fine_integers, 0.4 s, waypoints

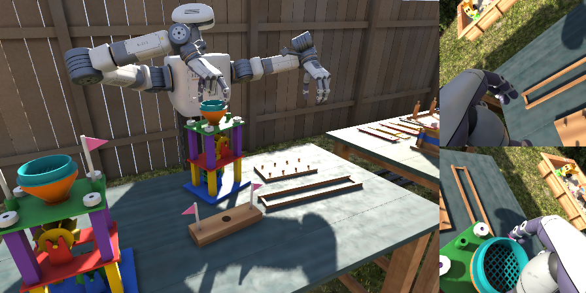R 453 -90 338, 0 0 -100, 82 57 0, 86, tips 15 -1 124, 24 99 126, 6 99 125, -10 43 56, -22 41 51. L 479 320 302, 0 0 -100, -100 0 0, 60, tips 15 -9 124, 24 -84 125, 6 -84 125, -10 -40 66, -22 -40 59. Base. Camera 1243 -389 529, -85 34 -40, 39 92 -4
45267,-9028,33848,-14474,-27856,-13,8556,1458,-118,12434,2408,9949,12606,596,9927,12535,-977,4280,5587,-2201,4146,5104,47941,31989,30229,22246,-22172,12,6004,1486,-924,12441,2387,-8424,12547,612,-8433,12533,-959,-4020,6560,-2158,-3950,5904,0,0,0

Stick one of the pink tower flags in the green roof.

50128,-12508,35878,-15745,-27043,-87,9502,1456,-920,12416,2408,10249,12506,596,10327,12535,-970,4017,6313,-2215,4011,5633,47936,31999,30231,22255,-22160,44,5993,1484,-912,12442,2384,-8478,12549,607,-8456,12539,-958,-4032,6482,-2144,-3951,5909,9,15,-2
